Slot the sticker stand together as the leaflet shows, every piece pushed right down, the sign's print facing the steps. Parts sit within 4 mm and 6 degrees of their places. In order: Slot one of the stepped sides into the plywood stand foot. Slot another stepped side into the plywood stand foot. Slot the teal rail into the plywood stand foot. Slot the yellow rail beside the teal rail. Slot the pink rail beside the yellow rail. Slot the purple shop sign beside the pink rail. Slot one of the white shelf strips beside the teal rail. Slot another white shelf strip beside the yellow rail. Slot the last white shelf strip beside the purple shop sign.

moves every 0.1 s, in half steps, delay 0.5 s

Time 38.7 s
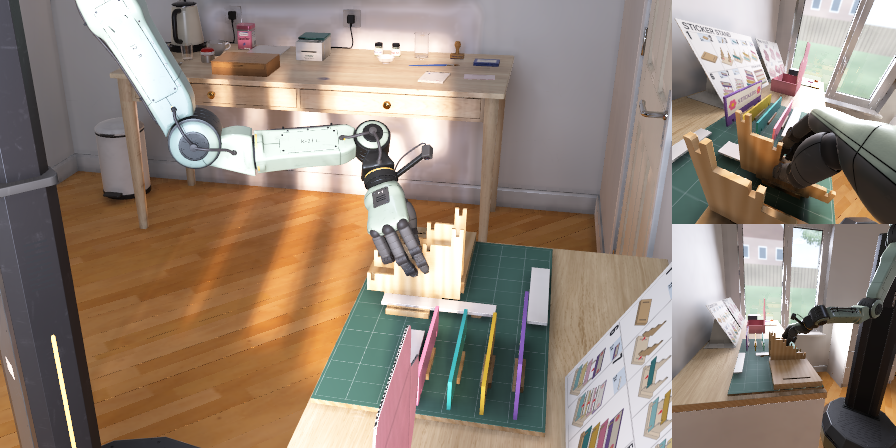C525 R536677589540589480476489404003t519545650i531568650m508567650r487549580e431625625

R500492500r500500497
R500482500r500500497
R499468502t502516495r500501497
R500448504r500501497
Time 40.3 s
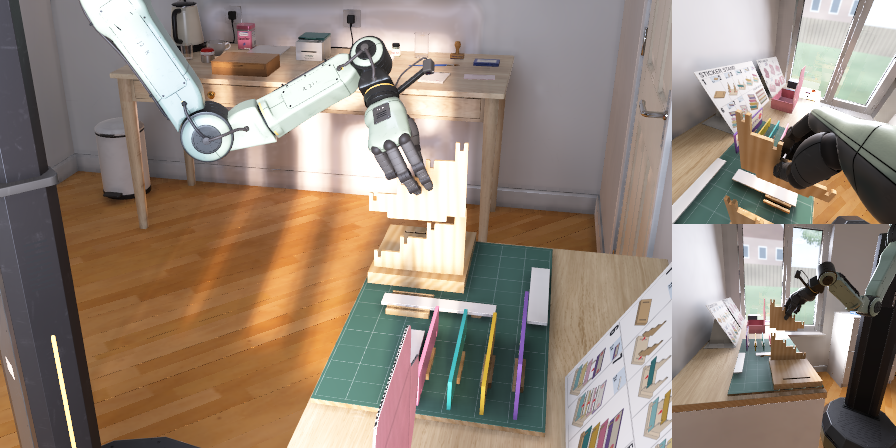C525 R538635595543589484476494403001t520547649i531567649m508567649r487551567e437622627

R524498601507498499500
R523504598502500501500
R522512591497502505500
R520528578495502506500
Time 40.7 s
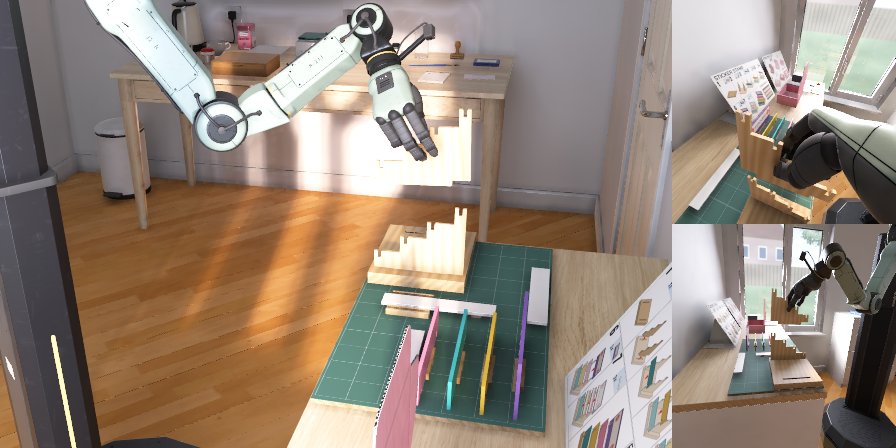C525 R541626609547588493478504403001t520547649i531567649m508567649r487552567e443619630

R515548562493502505500
R511570544494502503500
R506588528494500503500
R504598518495500502500
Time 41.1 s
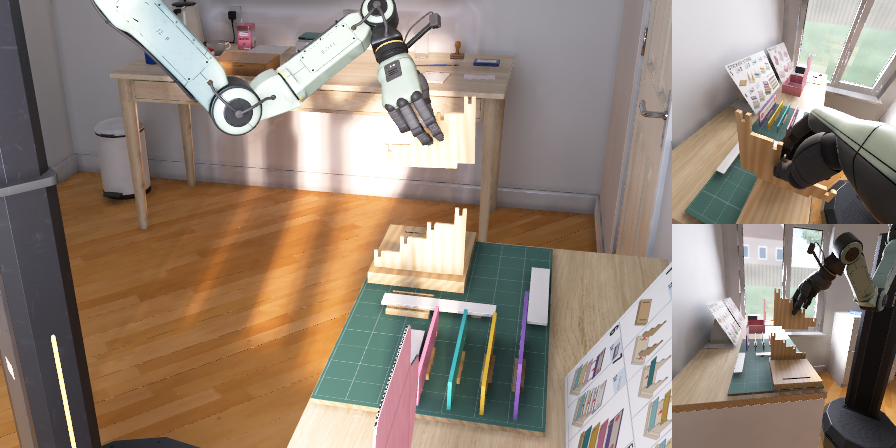C525 R547626631547588496477508403001t520547649i531567649m508567649r487552567e449614640

R503598515496500503500
R504588514497500501500
R502574510497500501500
R499554506
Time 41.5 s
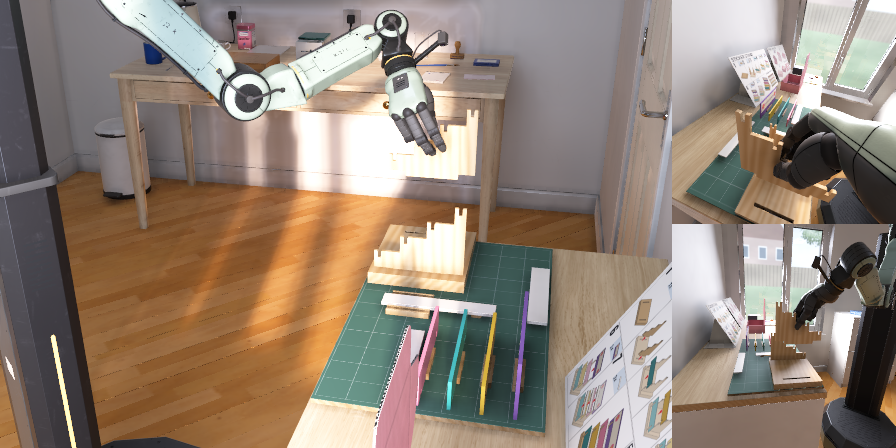C525 R550639644543590490475501403001t520547649i531567649m508567649r487552567e452609648

R501530503500500500500
R500514500
hold
hold
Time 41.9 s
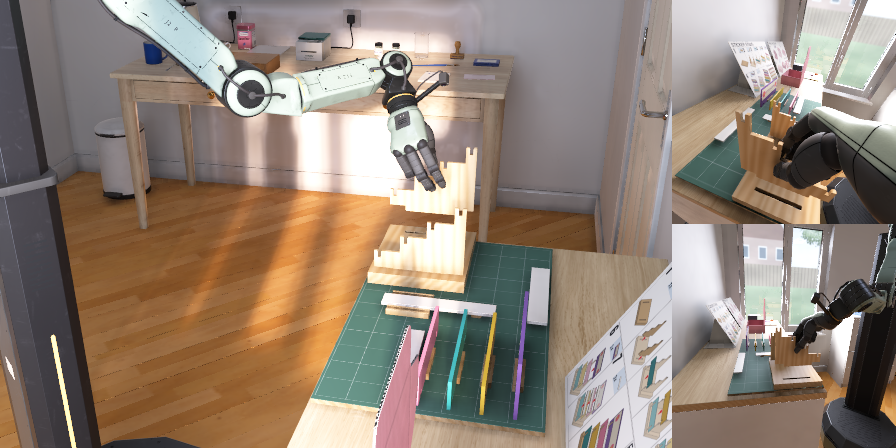C525 R551660647541590486475496403001t520547649i531567649m508567649r487552567e453608650

hold
hold
R500500500
hold
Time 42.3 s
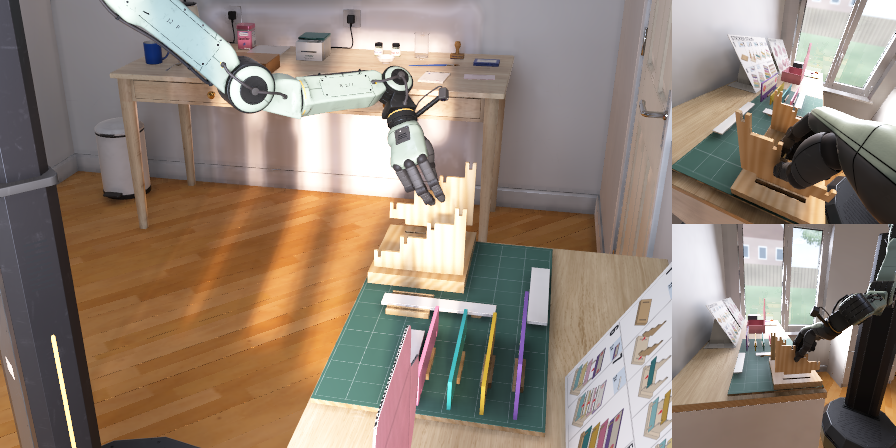C525 R551666647541590485475496403001t520547649i531567649m508567649r487552567e454606651

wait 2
R499502502501500498500t501515494m499492496
R499504502500500496500
R499508502498500495500
R498510504497500492500
R498510504497500492500
R499510502498500495500
R497510501499500497500
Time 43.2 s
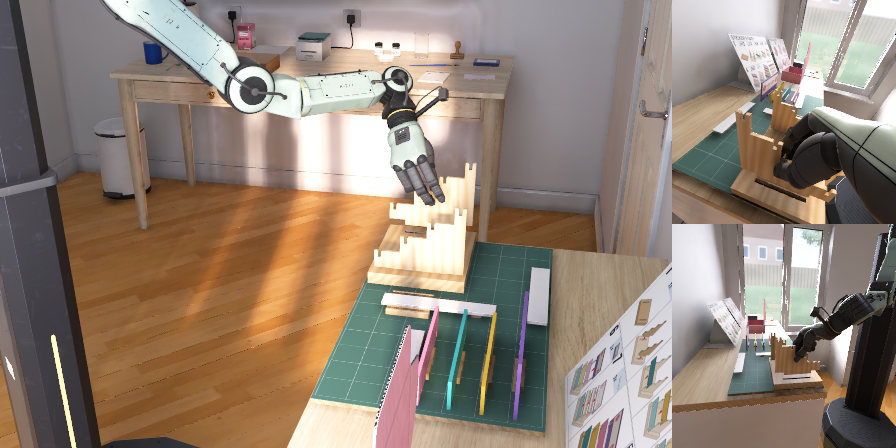C525 R551667648542590486475496403001t519547649i531567649m508567649r487552567e454607651

R497510501
R497510501
R497508501
R499506502501500503500
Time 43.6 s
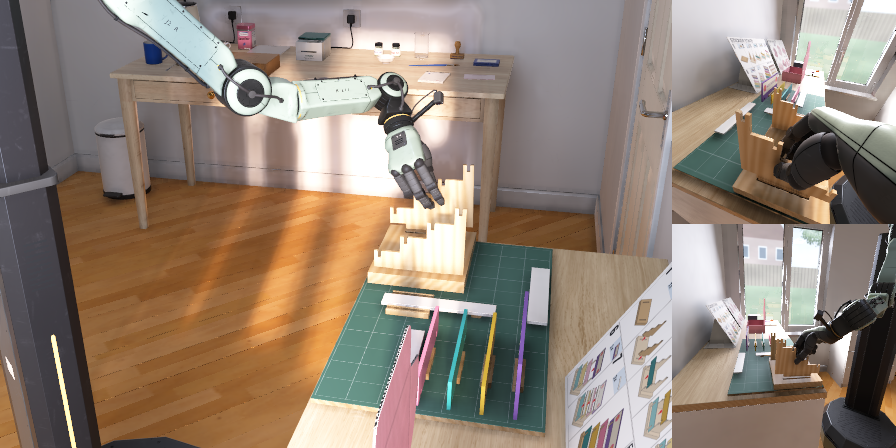C525 R551669648546587484474496403001t519547648i531567649m507567649r487552567e452608651

R503506499502500505500
R505506498503500508500
R505506498503500508500
R504508497502500505500
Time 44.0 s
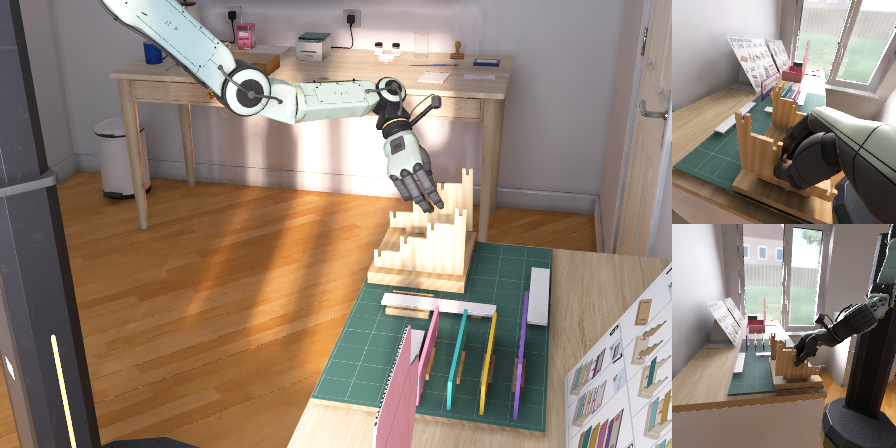C525 R550671648547587484474496403001t519547648i531567649m507567649r487552567e452608652

R503510499
R502506501
R500506500
hold
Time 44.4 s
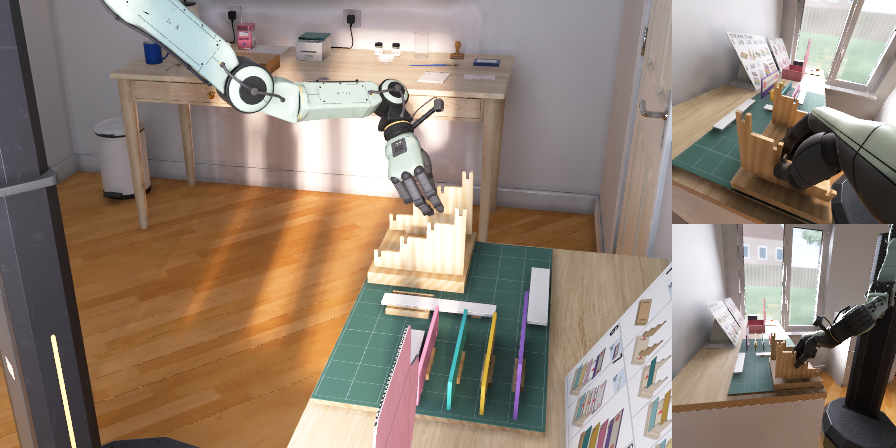C525 R551673648544589485474496403001t519547648i531567649m507567649r487552567e454606652

hold
Rt500512497i499495499m500494498
R500504500t500504499i500498500m500498499
R500502500t500499500i500501500m500501500
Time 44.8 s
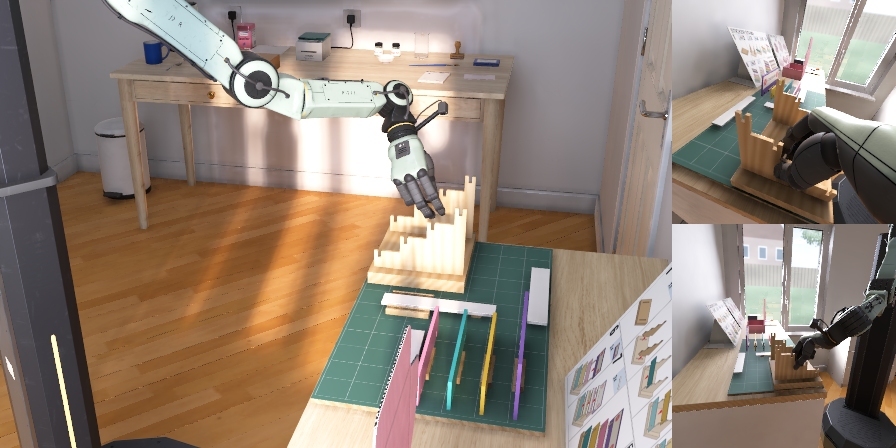C525 R551674648542590485474496403001t519547648i531567649m507567649r487552567e456604652

hold
R501500498m500501500
Rt500500499i500501500m500501500
R498494499t500497500i500503500m500503500
R497490501t500492500i500508500m500506500r500499504
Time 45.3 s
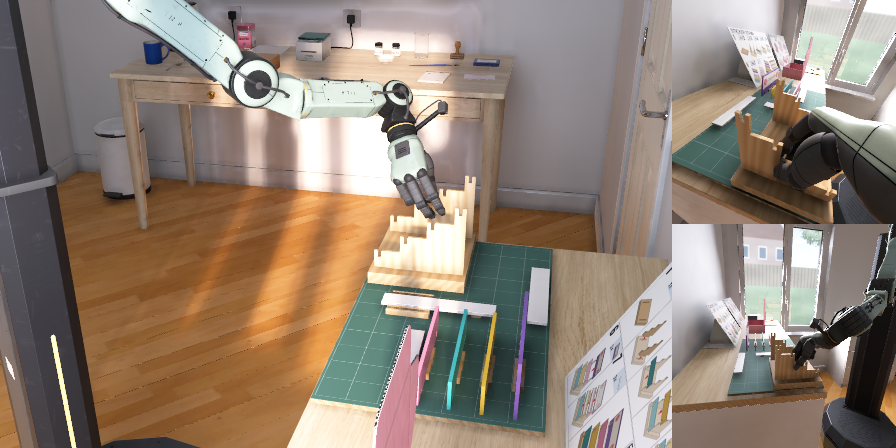C525 R551674648542590485475496403002t519546649i531567650m508567649r487552567e456604652

R495480502i500507500r500499506
R489464503i500504500r500499506
R484450505r500499507
R478440507500498500500r500499506
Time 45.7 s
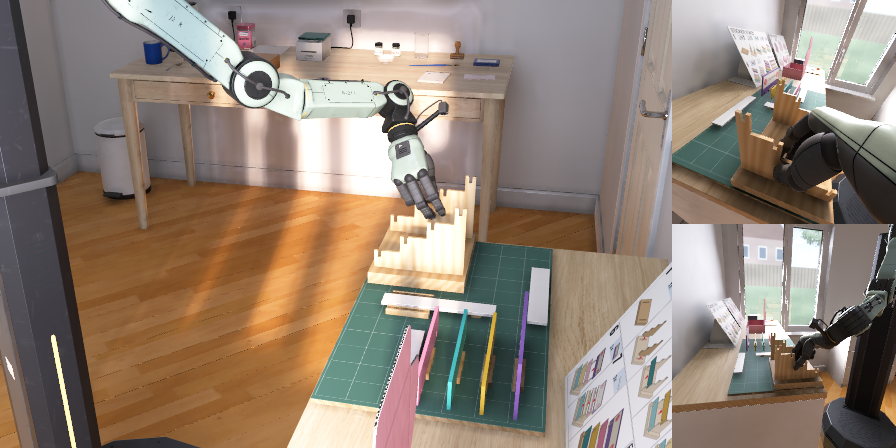C525 R551674648542590485474496403005t519545648i531569650m508569649r487552567e456604652

R478440511498492504500m501501500r500498505
R480450512498486508500r500499503
R483464516497478510500
R488478519498472512500
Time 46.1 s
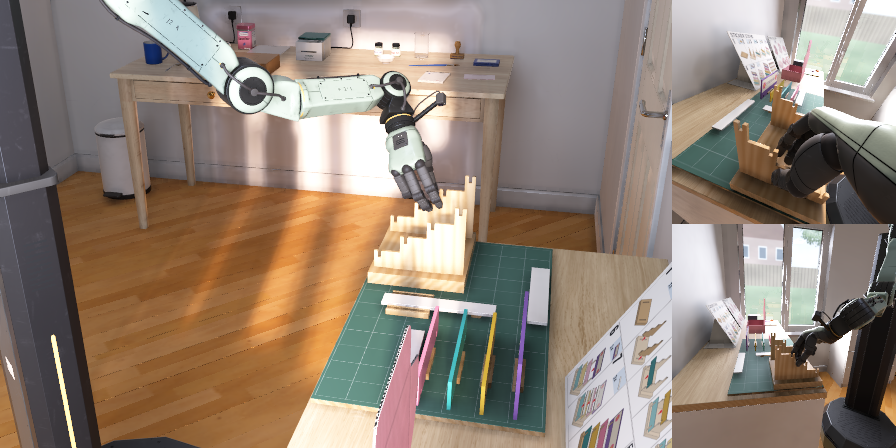C525 R550668648542590486475496403019t519537648i531576649m508574650r487550573e453607651

R490488519499470515500
R491490522499468515500
R489490521497466514500
R491490522497466514500
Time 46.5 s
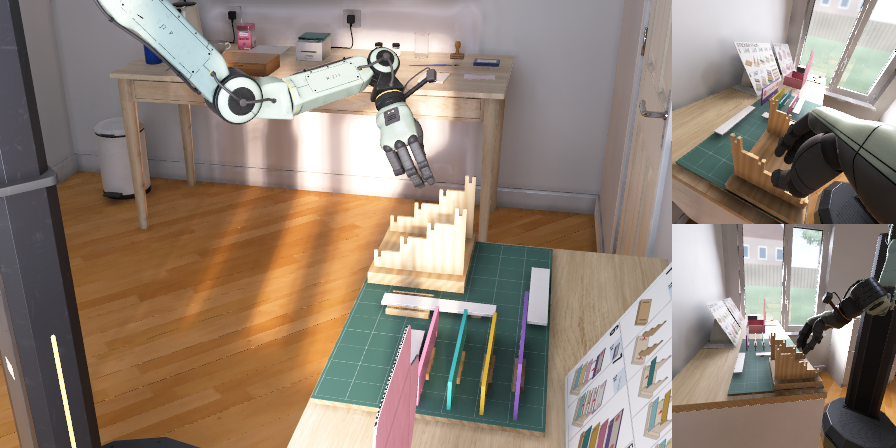C525 R545656651540591489483495402019t519537648i531576649m508575650r487548579e447612650

R491490522498466512500
R488490523498466512500
R488486523497466510500
R490484524497464505500
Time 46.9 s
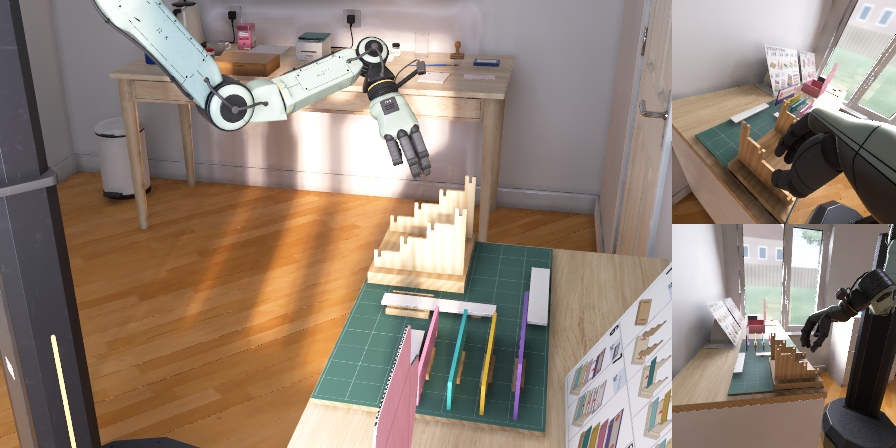C525 R542653656531595496508493401019t519537648i531576649m509575650r487548580e443615649

R488484523496464503500
R488484523496464503500
R487484525496464503500
R487482525496464503500
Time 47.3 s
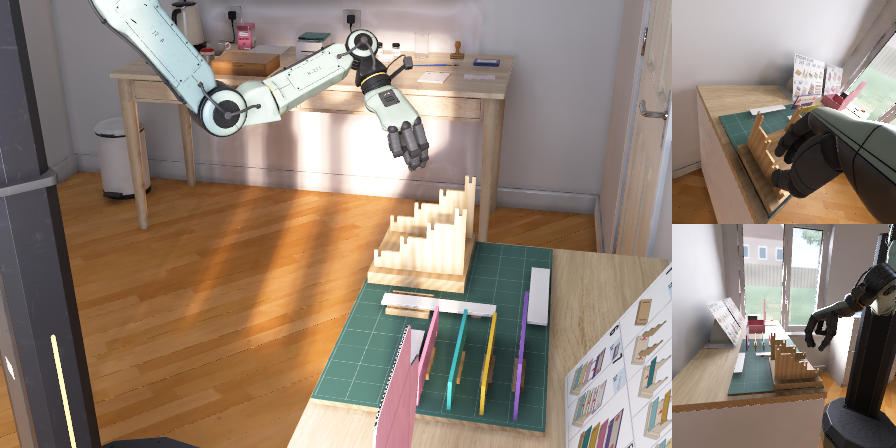C525 R539651661521598501534493406019t519537648i531576649m509575650r487548580e439617648

R487484525496464503500
R487482525496464500500
R485482524496464498500
R485484524496464498500
